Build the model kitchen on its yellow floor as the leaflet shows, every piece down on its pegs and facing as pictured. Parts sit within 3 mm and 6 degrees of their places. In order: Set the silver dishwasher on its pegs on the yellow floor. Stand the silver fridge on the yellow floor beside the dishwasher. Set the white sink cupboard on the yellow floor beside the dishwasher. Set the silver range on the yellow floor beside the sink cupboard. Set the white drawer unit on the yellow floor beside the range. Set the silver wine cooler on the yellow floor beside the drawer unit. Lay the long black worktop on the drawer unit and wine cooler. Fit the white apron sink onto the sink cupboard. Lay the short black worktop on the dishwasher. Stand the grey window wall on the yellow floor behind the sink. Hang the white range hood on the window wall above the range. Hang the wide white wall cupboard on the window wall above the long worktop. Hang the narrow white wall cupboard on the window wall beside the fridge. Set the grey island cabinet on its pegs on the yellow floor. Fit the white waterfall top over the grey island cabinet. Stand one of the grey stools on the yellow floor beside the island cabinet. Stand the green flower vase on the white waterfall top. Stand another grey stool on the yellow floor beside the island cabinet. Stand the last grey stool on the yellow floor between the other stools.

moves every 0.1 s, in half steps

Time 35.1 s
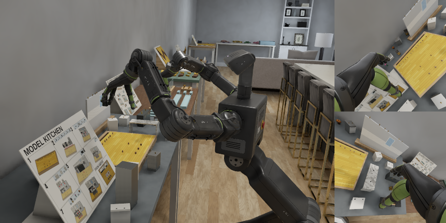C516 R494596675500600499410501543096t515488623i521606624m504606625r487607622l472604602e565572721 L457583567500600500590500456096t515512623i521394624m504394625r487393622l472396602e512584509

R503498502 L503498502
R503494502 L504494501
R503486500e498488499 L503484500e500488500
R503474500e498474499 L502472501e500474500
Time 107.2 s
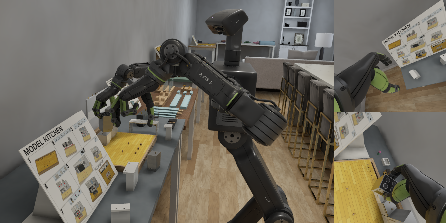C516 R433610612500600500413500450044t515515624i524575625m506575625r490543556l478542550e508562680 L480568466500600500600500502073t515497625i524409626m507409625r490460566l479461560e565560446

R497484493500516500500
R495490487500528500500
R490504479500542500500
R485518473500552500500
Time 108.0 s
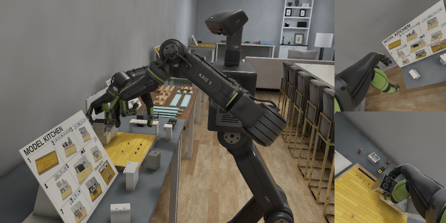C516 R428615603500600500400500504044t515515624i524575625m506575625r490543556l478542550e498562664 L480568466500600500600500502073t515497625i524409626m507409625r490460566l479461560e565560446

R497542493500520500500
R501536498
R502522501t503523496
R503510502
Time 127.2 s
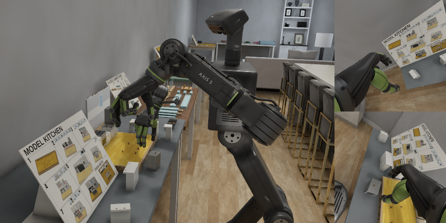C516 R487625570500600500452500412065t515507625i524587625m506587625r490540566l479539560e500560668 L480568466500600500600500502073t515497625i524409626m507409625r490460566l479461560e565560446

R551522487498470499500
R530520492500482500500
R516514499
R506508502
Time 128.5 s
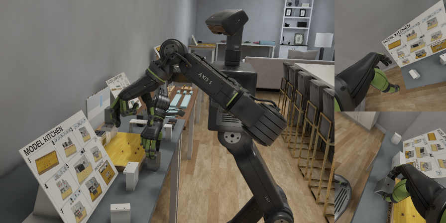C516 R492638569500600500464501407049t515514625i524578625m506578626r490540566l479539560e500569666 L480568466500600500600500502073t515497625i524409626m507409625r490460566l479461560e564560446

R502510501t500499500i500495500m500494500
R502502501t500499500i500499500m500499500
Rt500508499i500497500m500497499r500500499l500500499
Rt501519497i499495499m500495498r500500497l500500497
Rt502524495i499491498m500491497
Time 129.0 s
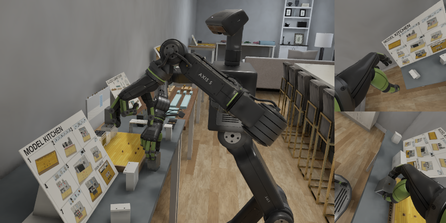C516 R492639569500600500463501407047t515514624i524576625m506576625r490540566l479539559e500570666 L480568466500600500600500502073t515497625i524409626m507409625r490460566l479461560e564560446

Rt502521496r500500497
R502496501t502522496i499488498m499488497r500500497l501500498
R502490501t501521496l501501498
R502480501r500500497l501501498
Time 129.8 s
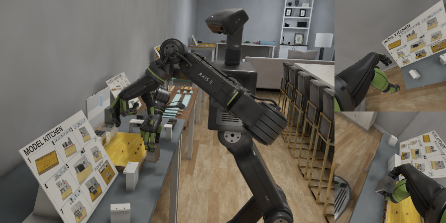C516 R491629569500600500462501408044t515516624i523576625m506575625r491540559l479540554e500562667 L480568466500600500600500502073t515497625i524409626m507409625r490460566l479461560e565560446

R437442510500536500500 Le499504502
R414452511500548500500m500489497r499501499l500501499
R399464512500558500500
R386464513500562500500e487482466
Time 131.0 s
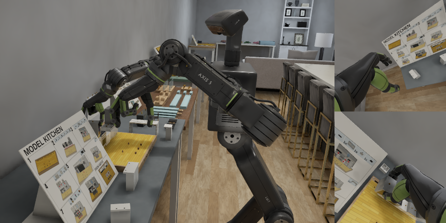C516 R427608576501600500400501507044t515516624i524576625m506575625r490542556l478542551e493554639 L480568466500600500600500502073t515497625i524409626m507409625r490460566l479461560e565560446

R474558506500516503500e496568468 Le501500498
R492572504e498568482
R500566503
R503548502
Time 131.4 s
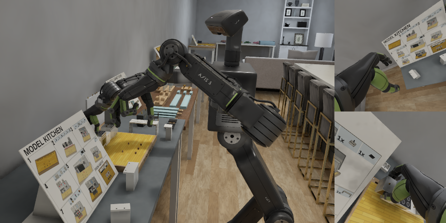C516 R421623576500600500401500517044t515516624i523575625m506575625r490542556l478542551e492566635 L480568466500600500600500502073t515497625i524409626m507409625r490460566l479461560e564561446

R504526501e501532491
R503512500e501524491
Re500510493
hold
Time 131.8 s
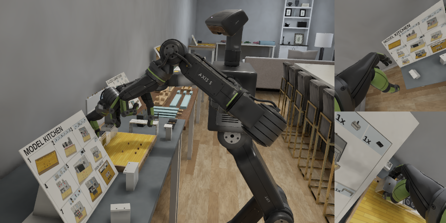C516 R421627576500600500401500517044t515516624i523575625m506575625r490542556l478542551e493571634 L480568466500600500600500502073t515497625i524409626m507409625r490460566l479461560e565560446

hold
hold
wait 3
R505498503
R507500505
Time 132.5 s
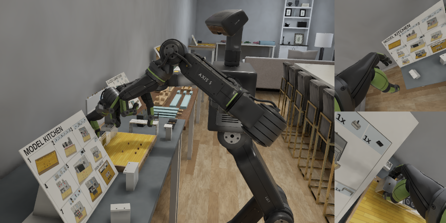C516 R421627576500600500401500517044t515516624i524575625m506575625r490542556l478542551e493571635 L480568466500600500600500502073t515497625i524409626m507409625r490460566l479461560e564560446

R507502507
R510502507499498502500
R508504506
R504506505
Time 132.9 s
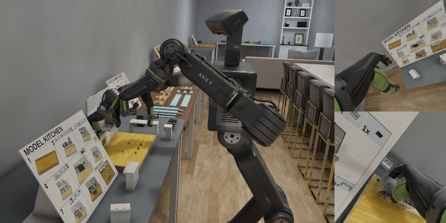C516 R422629577499600500401499516044t515516624i524575625m506575625r490542556l478542551e493572637 L480568466500600500600500502073t515497625i524409626m507409625r490460566l479461560e564560446

R502506504
R500506503
R500506503
R503508502
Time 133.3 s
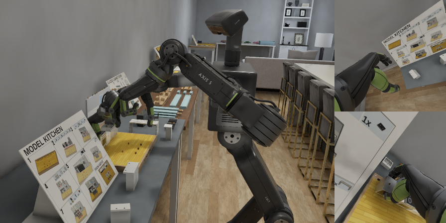C516 R422631578499600500401499516044t515516624i523575625m506575625r490542556l478542551e493573637 L480568466500600500600500502073t515497625i524409626m507409625r490460566l479461560e564560446

R503508502
R503506502
hold
hold
Rt500511499i500494500m500494499
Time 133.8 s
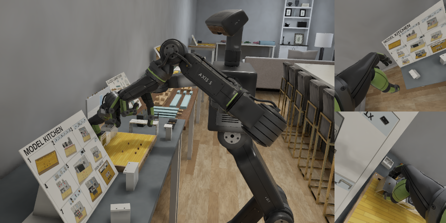C516 R422632578499600500401499516045t515516624i524576625m506576625r490542556l478542551e493574637 L480568466500600500600500502073t515497625i524409626m507409625r490460566l479461560e564560446

Rt500499500i500499500m500499500
Rt500498500i500502500m500502500
Rt500496500i500504500m500504500
Rt500492500i500510500m500510500r500499502l500499501
Rt500493500m500509500r500497503l500500503
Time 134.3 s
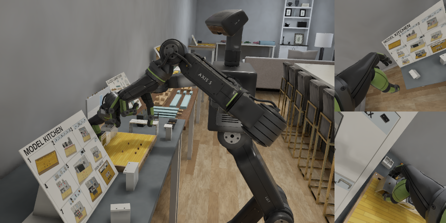C516 R422632578499600500401500516054t515511624i524581626m506580625r490542556l478542551e493574637 L480568466500600500600500502073t515497625i524409626m507409625r490460566l479461560e564560446

Rt500496500i500505500m500506500r500498506l500499503
Rr500499504l501498506
Rt500501500r500500503
Rr500500502l500500503
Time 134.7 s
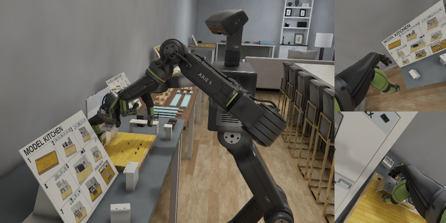C516 R422632578499600500401499516064t515507624i524586626m506586625r490540561l478540556e493574637 L480568466500600500600500502073t515497625i524409626m507409625r490460566l479461560e564560446

Rr500500502l500500502
Rr500500502
Rr500500502
R502496501t500497500i500503500m500503500r500500502
R502490501r500500502
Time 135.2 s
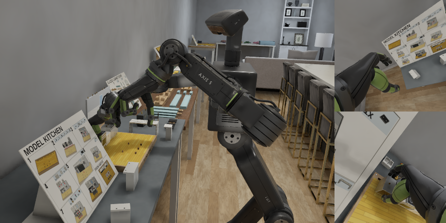C516 R422632578499600500401499516066t515507624i524587626m506588625r490540565l478540559e493574637 L480568466500600500600500502073t515497625i524409626m507409625r490460566l479461560e564560446

R502478501m500502500
R503462502
R505448506
R511436512
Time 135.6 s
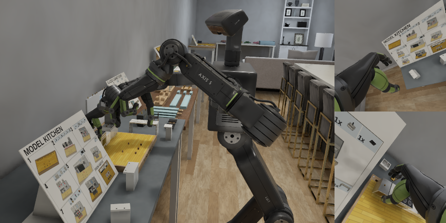C516 R423623578499600500401499516068t515505624i524588626m506589625r490540566l478540559e493570638 L480568466500600500600500502073t515497625i524409626m507409625r490460566l479461560e564560446

R522440528
R536458550e507472563
R552478573
R566496590500500500500
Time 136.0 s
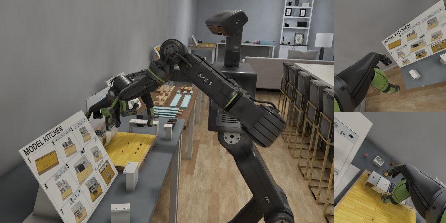C516 R431616590499600500401499516068t515505624i524588626m506589625r490540566l478540559e495565652 L480568466500600500600500502073t515497625i524409626m507409625r490460566l479461560e564561446

R574508600
R577514603
R577514603e557502603
R577514600e565498596
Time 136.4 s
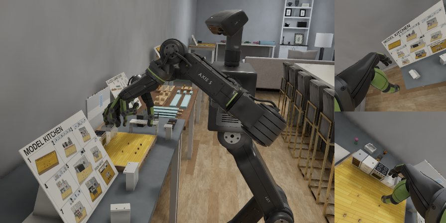C516 R447618613498600500401498516068t515505624i524588626m506589625r490540566l478540559e505567676 L480568466500600500600500502073t515497625i524409626m507409625r490460566l479461560e564561446

R576514601e576502594
R576516601500500500500e586504589
R577514603e597498585
R577514603
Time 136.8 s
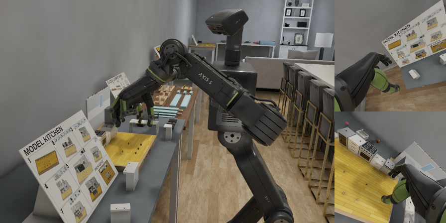C516 R461621632498600500401498516068t515505624i524588626m506589625r490540566l478540559e524567697 L480568466500600500600500502073t515497625i524409626m507409625r490460566l479461560e565560446

R577514603
R576512601503500500500
R574512600
R574514603500502500500
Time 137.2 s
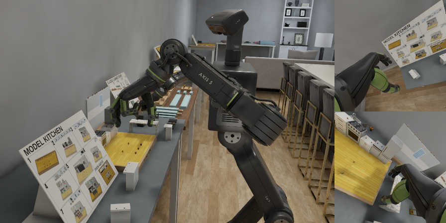C516 R479625657498600500401498516068t515505624i524588626m506589625r490540566l478540559e552566710 L480568466500600500600500502073t515497625i524409626m507409625r490460566l479461560e565560446

R574514603
R574512603
R574512600502500501500
R573514602
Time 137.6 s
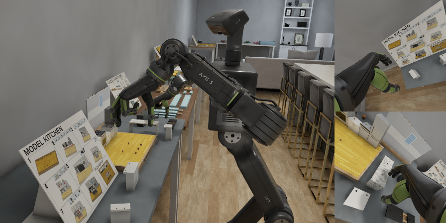C516 R494628677497600500401497517068t515505624i524588626m506589625r490540566l478540559e584561712 L480568466500600500600500502073t515497625i524409626m507409625r490460566l479461560e565560446

R570514600e612478473
R569516597e596480467
R560524586e568480472
R545536565
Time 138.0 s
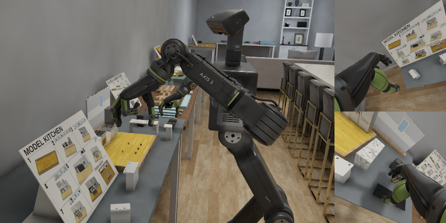C516 R509632697497600500401497517068t515505624i524588626m506589625r490540566l478540559e604556705 L481568466500600500600500502073t515497625i524409626m507409625r490460566l479461560e565560446

R528540544
R512540521
R504532508
R499518502
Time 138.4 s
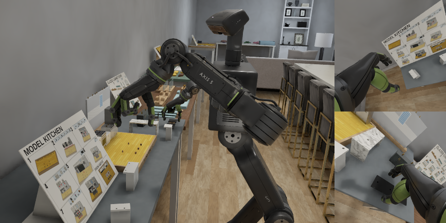C516 R513641704497600500401497517068t515505624i524588626m506589625r490540566l478540559e605556705 L480568466500600500600500502073t515497625i524409626m507409625r490460566l479461560e565560446

R498508499
hold
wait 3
R497500500
R496500499
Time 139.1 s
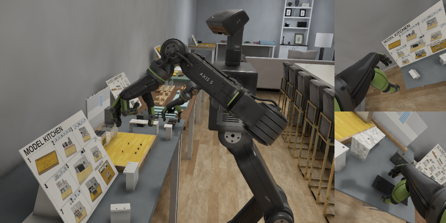C516 R513641703497600500401497517068t515505624i524588626m506589625r490540566l478540559e604556705 L480568466500600500600500502073t515497625i524409626m507409625r490460566l479461560e565560446

hold
R498500499
hold
hold
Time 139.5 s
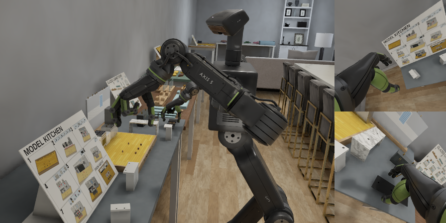C516 R512641703497600501401497516068t515505624i524588626m506589625r490540566l478540559e604556706 L480568466500600500600500502073t515497625i524409626m507409625r490460566l479461560e565560446

R498506503t500506500i500496500m500495500
R494516505
R491528506500502500500i500496500m500495500
R491534506t500505500i500495500m500495500
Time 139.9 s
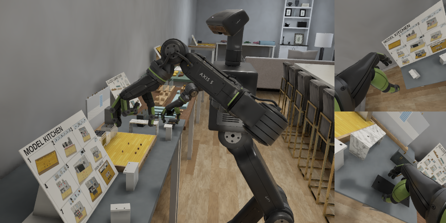C516 R512645704497600501402497517059t515510624i524585626m506584625r490540566l478540559e602558707 L480568466500600500600500502073t515497625i524409626m507409625r490460566l479461560e565560446

R495528504t500504500i500495500m500495500
R499520502t500504500i500495500m500495500
R500510500t500504500i500495500m500495500
Rt500504500i500495500m500495500
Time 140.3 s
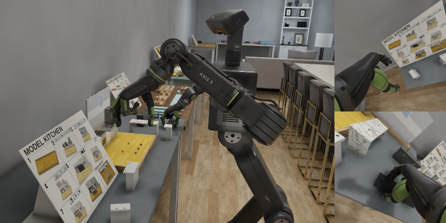C516 R511650704497600501402497517049t515515624i524579626m506578625r490540566l478540559e599559708 L480568466500600500600500502073t515497625i524409626m507409625r490460566l479461560e565560446

Rt500499500i500495500m500499500
Rt500501500i500499500m500499500
Rt500507499i500498499m500497499r500500499
Rt501512498i499497499m500495498r500500497l501500497
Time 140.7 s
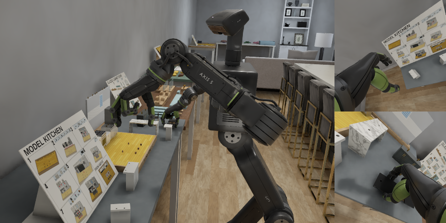C516 R511650704497600501402497517048t515514624i524577625m506577626r490540566l478540559e599559708 L480568466500600500600500502073t515497625i524409626m507409625r490460566l479461560e565560446

Rt501513498i499495499m500494498
Ri499494500m500494499r500500497
Rr500500497l500500498
Rl500500498
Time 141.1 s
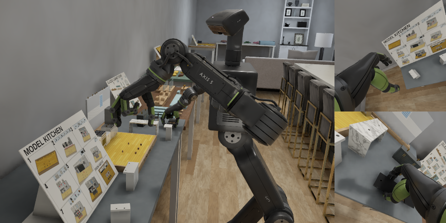C516 R511650704497600501402497517046t515516624i523577625m506577625r490540563l479540556e599559708 L480568466500600500600500502073t515497625i524409626m507409625r490460566l479461560e565560446

Ri500494499r500500497l500501498
hold
Rr500501497l500501498
hold
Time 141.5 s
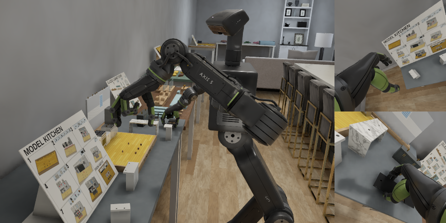C516 R511650704497600501402497517045t515516624i524576625m507576625r490540559l479541553e599559708 L480568466500600500600500502073t515497625i524409626m507409625r490460566l479461560e565560446

R500492500
R500484500r500501498l500501498
R500466500
R499444502
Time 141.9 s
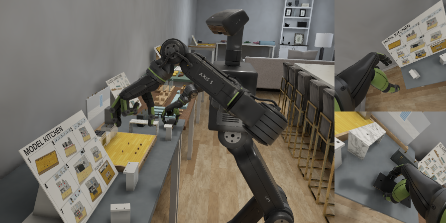C516 R511646704497600501402497517045t515516624i524576625m507576625r490541557l478542551e601558707 L480568466500600500600500502073t515497625i524409626m507409625r490460566l479461560e565560446

R500424500r499502499e530484485
R498414499
R492414490
R485424480
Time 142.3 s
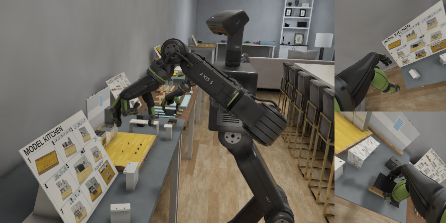C516 R510626703497600500402497517045t515516624i524576625m507576625r490543556l478542551e607554704 L481568466500600500600500502073t515497625i524409626m507409625r490460566l479461560e564561446

R467442460
R452464440
R437482419
R429494406
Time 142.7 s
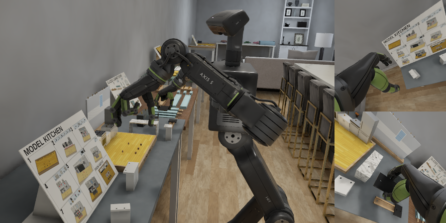C516 R501619691497600500402497517045t515516624i524576625m507576625r490543556l478542551e599557708 L481568466500600500600500502073t515497625i524409626m507409625r490460566l479461560e564561446

R423500400
R425500401
R425500401
R425498401e357528495
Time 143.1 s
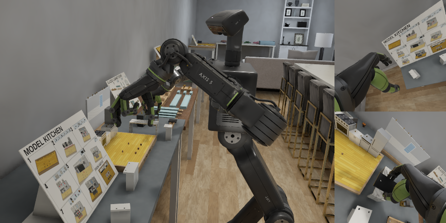C516 R482619666497600501402497518045t515516624i524576625m507576625r490543556l478542551e570564713 L480568466500600500600500502073t515497625i524409626m507409625r490460566l479461560e564561446

R425500401e354516482
R425500401499498502500e362514467
R428498401e369522453
R429496399e374522439
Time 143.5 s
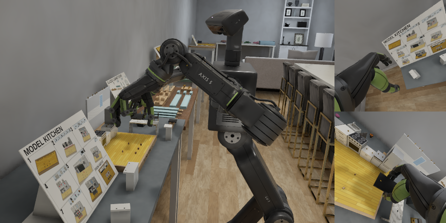C516 R466619644497600500401497517045t515516624i524576625m507576625r490543556l478542551e540568706 L480568466500600500600500502073t515497625i524409626m507409625r490460566l479461560e564560446

R426500400e381518429
R427500403e391508419
R428498401
R429498402
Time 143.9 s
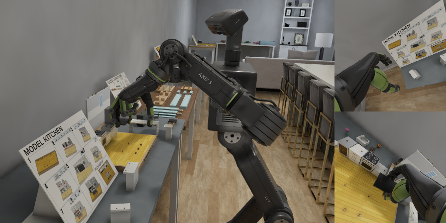C516 R451620625497600501401497517045t515516624i524576625m507576625r490543556l478542551e516571688 L480568466500600500600500502073t515497625i524409626m507409625r490460566l479461560e565560446

R428498401
R428498404e432498399
R428496404
R428498404
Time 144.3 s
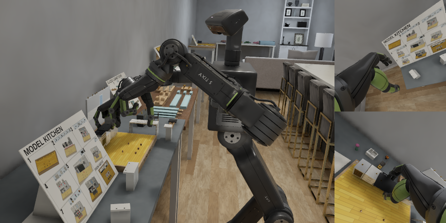C516 R435620602497600501401497517045t515516624i524576625m507576625r490543556l478542551e500571666 L480568466500600500600500502073t515497625i524409626m507409625r490460566l479461560e565560446

R437504415
R447510429
R463516452
R478518472
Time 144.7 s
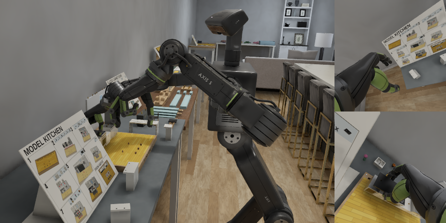C516 R423622586497600501401497517045t515516624i524576625m507576625r490543556l478542551e494573646 L480568466500600500600500502073t515497625i524409626m507409625r490460566l479461560e565560446

R491514492
R500508500
hold
hold
hold
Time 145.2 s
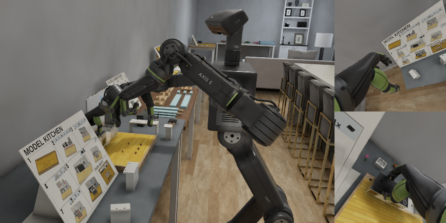C516 R422625584497600500401497517045t515516624i524576625m507576625r490543556l478542551e494574644 L480568466500600500600500502073t515497625i524409626m507409625r490460566l479461560e565560446

hold
hold
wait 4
R505496503e498494499
Re498494499
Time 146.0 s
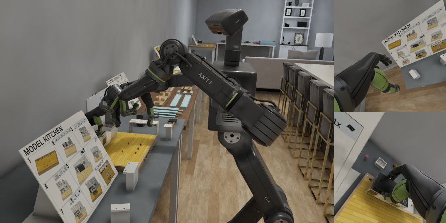C516 R422625585496600501401496517045t515516624i524576625m507576625r490543556l478542551e494574644 L480568466500600500600500502073t515497625i524409626m507409625r490460566l479461560e565560446

hold
hold
R504498501
R507498500
R509500501
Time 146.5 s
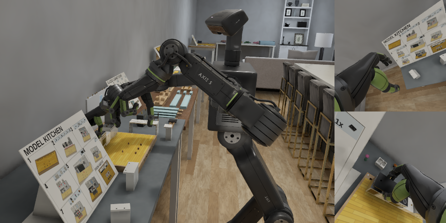C516 R422625584497600501401496517045t515516624i524576625m507576625r490543556l478542551e494574644 L480568466500600500600500502073t515497625i524409626m507409625r490460566l479461560e565560446

R510502500499500502500
R508504499
R506506499
R504508501
